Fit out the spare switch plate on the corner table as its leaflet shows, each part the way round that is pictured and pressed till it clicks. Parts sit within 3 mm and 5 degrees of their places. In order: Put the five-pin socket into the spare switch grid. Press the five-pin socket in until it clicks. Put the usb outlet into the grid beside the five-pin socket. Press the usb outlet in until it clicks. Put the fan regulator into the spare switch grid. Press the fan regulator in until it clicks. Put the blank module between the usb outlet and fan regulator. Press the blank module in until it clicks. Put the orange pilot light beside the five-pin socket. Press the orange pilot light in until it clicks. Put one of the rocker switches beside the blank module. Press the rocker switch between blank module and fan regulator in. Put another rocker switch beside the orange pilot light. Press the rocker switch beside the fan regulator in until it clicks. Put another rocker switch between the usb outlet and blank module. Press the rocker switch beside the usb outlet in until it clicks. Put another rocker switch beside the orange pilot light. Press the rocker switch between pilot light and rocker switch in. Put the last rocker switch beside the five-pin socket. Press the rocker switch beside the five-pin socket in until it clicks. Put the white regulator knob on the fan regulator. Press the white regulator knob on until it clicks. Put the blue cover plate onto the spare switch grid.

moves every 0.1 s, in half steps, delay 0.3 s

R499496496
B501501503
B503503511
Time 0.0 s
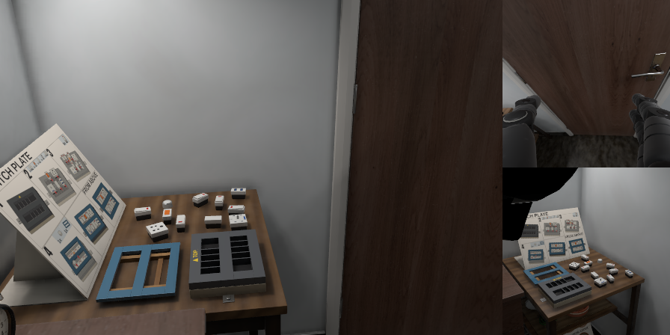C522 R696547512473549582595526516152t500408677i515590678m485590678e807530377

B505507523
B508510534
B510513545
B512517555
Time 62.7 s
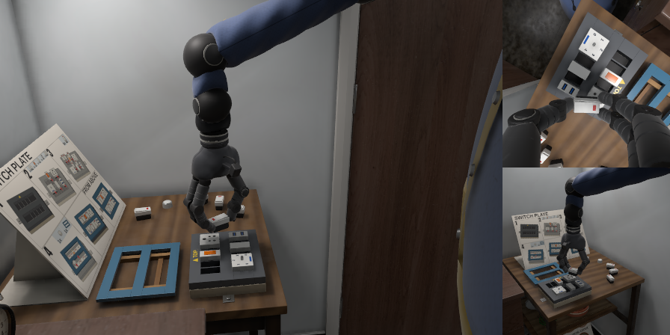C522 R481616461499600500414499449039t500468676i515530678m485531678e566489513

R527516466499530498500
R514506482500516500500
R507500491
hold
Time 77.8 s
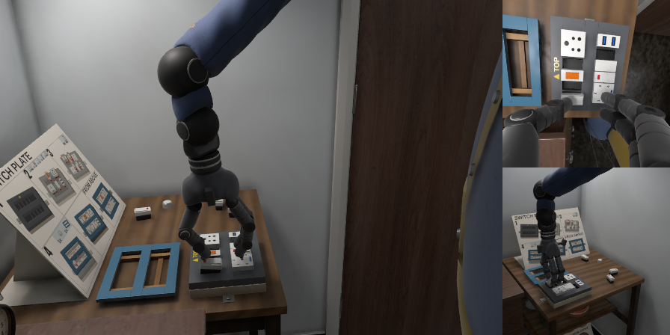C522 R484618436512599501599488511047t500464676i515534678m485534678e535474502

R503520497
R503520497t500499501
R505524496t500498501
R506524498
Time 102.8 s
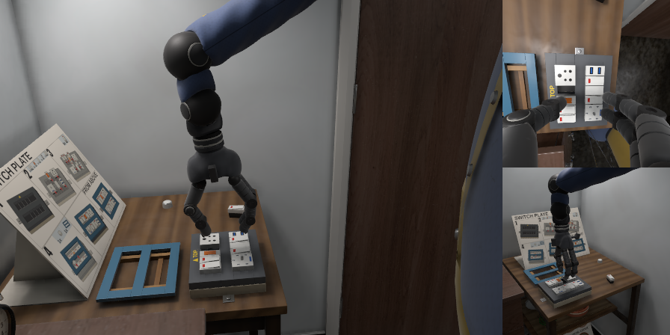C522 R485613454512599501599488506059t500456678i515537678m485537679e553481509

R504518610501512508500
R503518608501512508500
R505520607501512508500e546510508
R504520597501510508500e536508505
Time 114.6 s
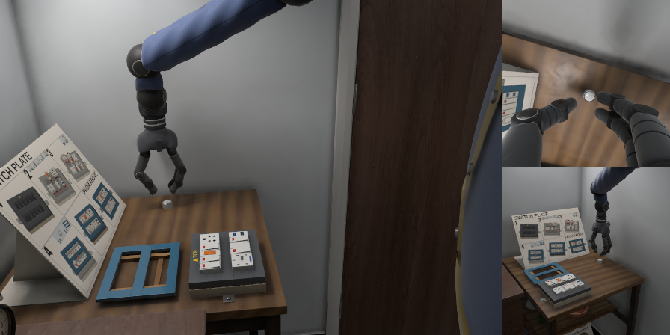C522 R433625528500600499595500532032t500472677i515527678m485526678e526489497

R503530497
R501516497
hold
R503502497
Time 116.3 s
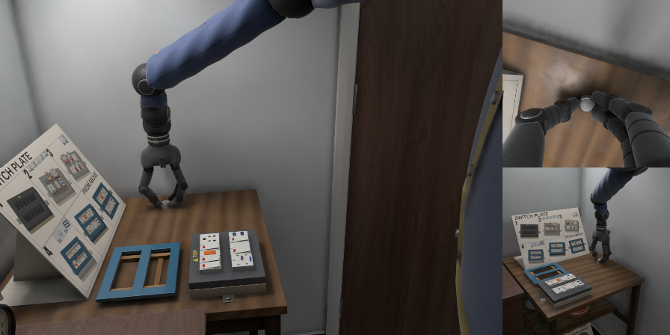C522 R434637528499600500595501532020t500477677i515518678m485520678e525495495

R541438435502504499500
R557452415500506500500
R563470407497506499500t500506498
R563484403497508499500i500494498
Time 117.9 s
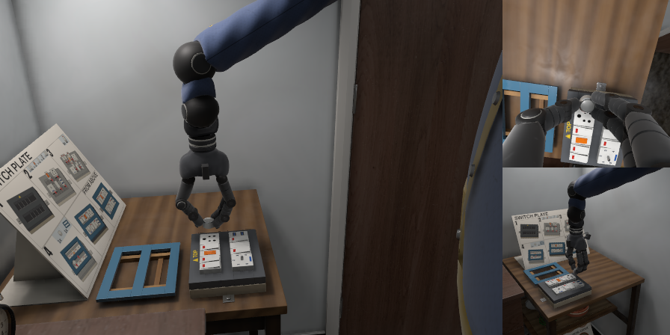C522 R474620468499600501598501518018t500478676i515518678m485519677e559484511

R551498422499506498500e492510497
R540498437e492506497
R526498458497504499500
R515498477
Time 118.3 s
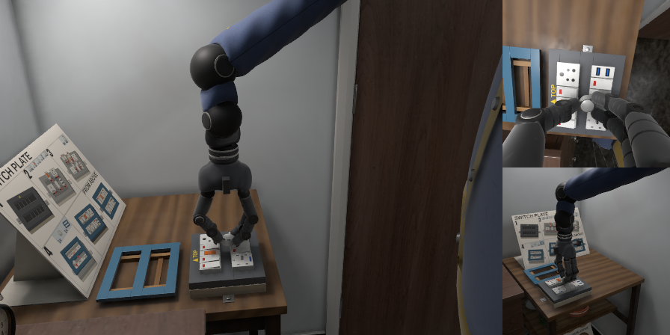C522 R486620449499600501599501513018t500478676i515518678m485519677e560486511

hold
hold
hold
R501498497
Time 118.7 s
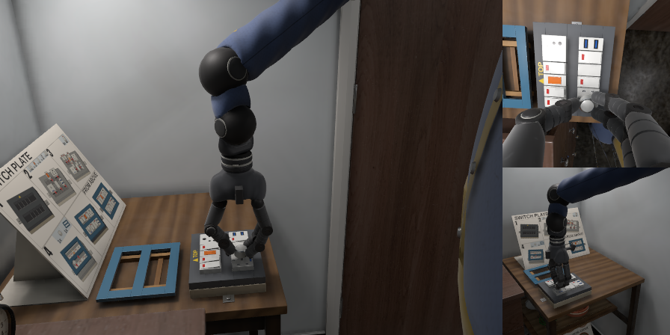C522 R492620440499600500599501510018t500478676i515518678m485519677e558487511

R502500499499498498500
R502504499
R502510499
R501512497
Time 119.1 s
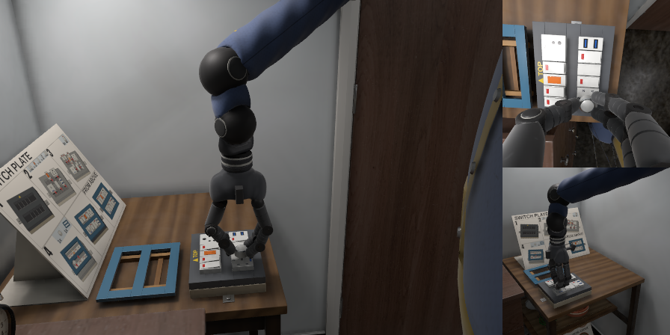C522 R493620440500600499599500510018t500478676i515518678m485519677e558487511

R501510497
R501506497
hold
hold
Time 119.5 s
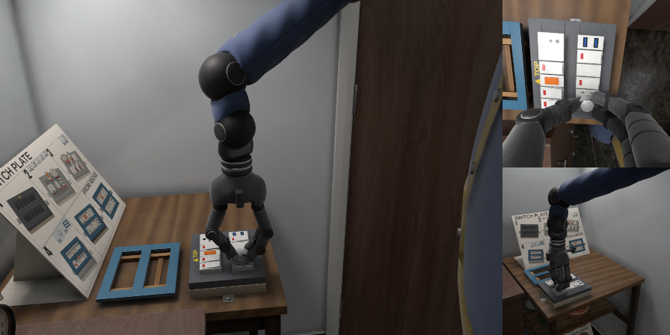C522 R493622440501600499599500511018t500478676i515518678m485519677e558489511

hold
Rt500504499i500496499m500496499
R501496497t500501500i500499500m500499500
Rt500499500i500501500m500501500
Rt500498500i500502500m500502500
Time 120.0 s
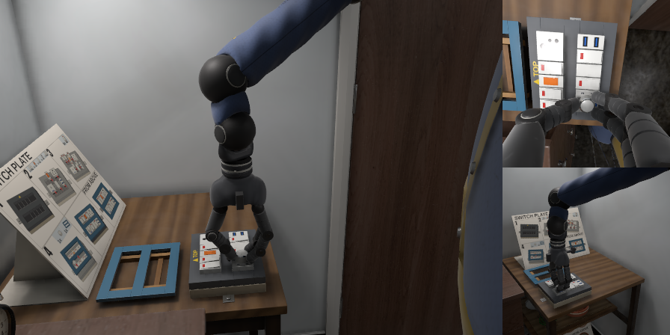C522 R493623440500600499599500511018t500478676i515518678m485519677e558489511

Rt500497500i500503500m500504500
Rt500497500i500504500
Rm500503500
Ri500504500m500502500
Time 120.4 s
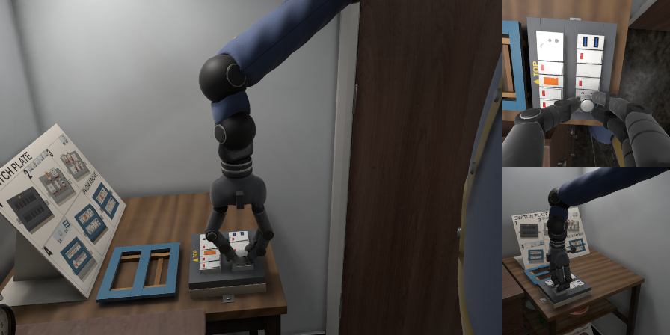C522 R493623440500600499599500511020t500477676i515519678m485520678e558489511

Rm500502500
R499492498
R501486497
R501478497i500501500
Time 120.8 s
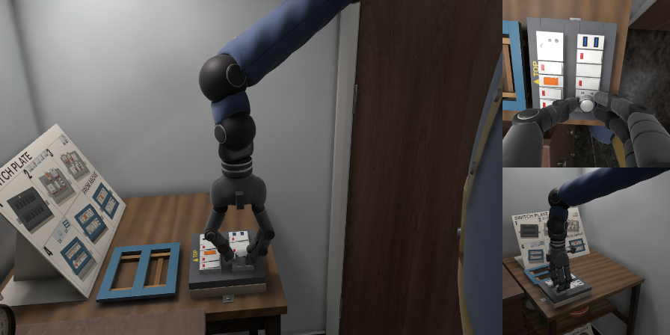C522 R493623440500600499599500511027t500474677i515522678m485524678e558489511

R506474498501500497500
R514476499503500490500
R523482499504500483500
R528490500505500479500
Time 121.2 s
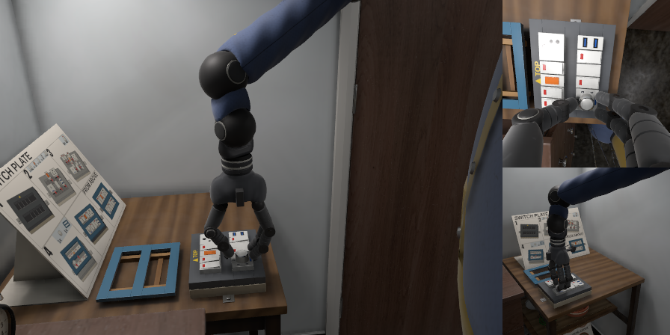C522 R493622440500600499599500511029t500473676i515525678m485525678e559488511

R526494501505500479500
R517502500
R507510497e487504494
R503514497
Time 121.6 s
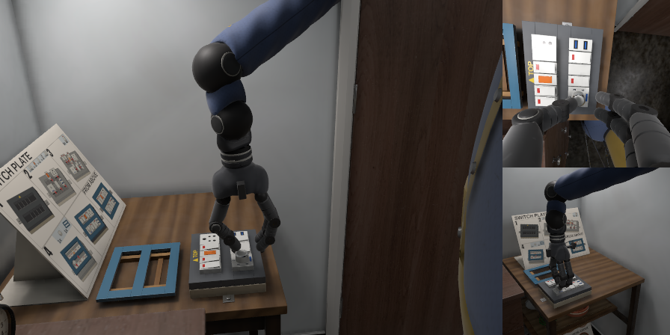C522 R497617440510600501599490511029t500473676i515525678m485525678e554486510

R503516497499500498500
R505520496t500497501
R505524496t500496502
Rt500494503
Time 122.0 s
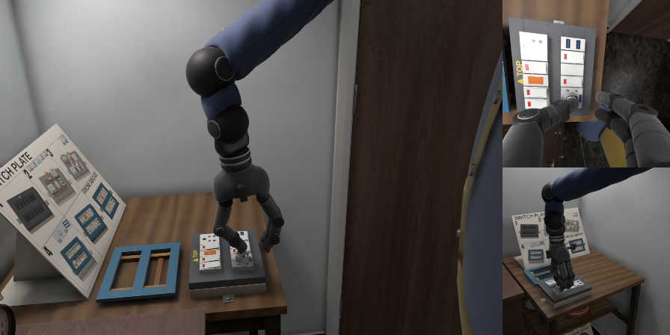C522 R499618441515599502598485511028t500475676i515525678m485525678e551485509

Rt500492504
Rt500491505
Rt500490506
R509518496t500483506i500505500m500505500
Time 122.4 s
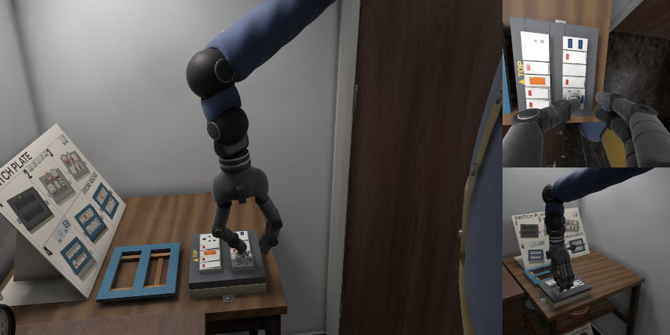C522 R498619441514599502598486511025t500478673i515525678m485525678e551486509

R509508496t500471505i500514500m500514500
R507494497t500458503i500521500m500521500
R499474496t500447499i500525500m500525500e490484497
R486460497t500441494i500527500m500527500e478460493
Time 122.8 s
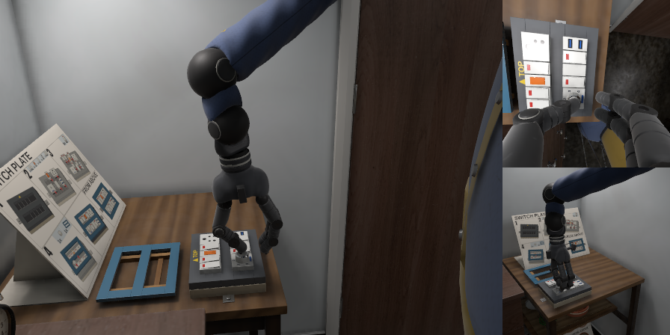C522 R498619441513599502599487511026t500478674i515526678m485526678e552486509

R469456497502500499500t500473496i500527500m500527500e469444493
R456464498501500502500t500490501i500527500m500526500e472458489
R449480501t500494503i500526499m500527499e473478491
R443490503499500503500t500497504i500515500m500516500
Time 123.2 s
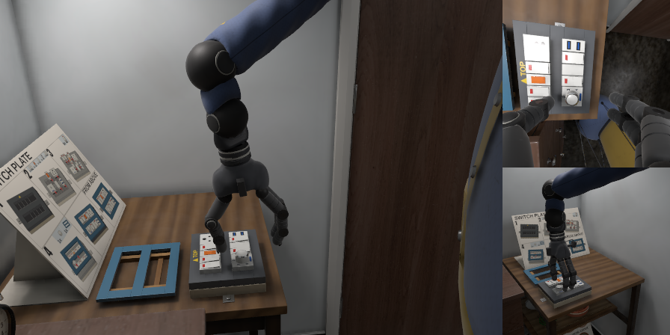C522 R499616441515599502598485511094t500433677i515549678m485549678e550482509

R441500504500500504500i500511499m500511499
R442504501500500504500t500498500m500504500
R442506501500498504500
R442506501500498506500t500498499
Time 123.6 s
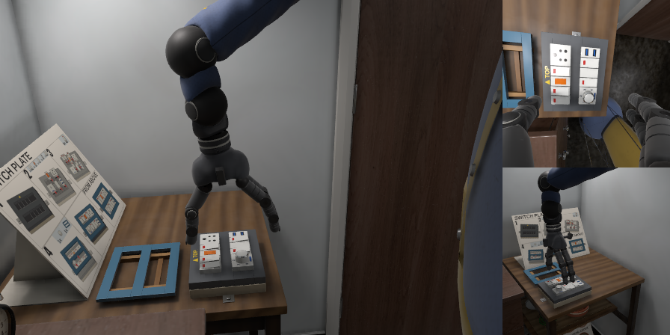C522 R489610441514599502598486511151t500410676i515584678m485584678e544475506

R442508501500500506500
R443510503500500506500
R443512503e468508484
R445514502500500506500e471506486
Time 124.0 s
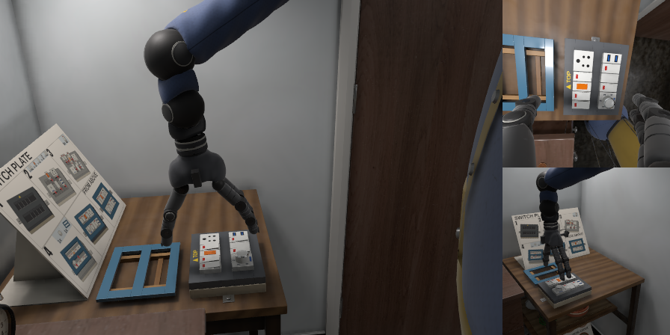C522 R475612442511599501599489512152t500408677i515591678m485591678e538477503

R445512502
R445514502500500506500
R444514500500500506500e483534489
R447516501500500506500
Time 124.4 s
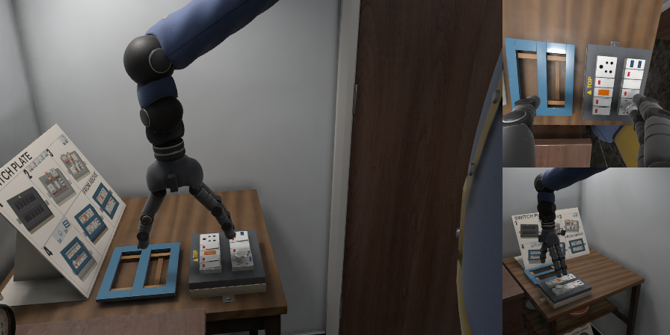C522 R463615443508600501599492512152t500408676i515591678m485591678e531478500

R447518501
R445518502500500506500
R451518500500500506500
R460518501500500506500
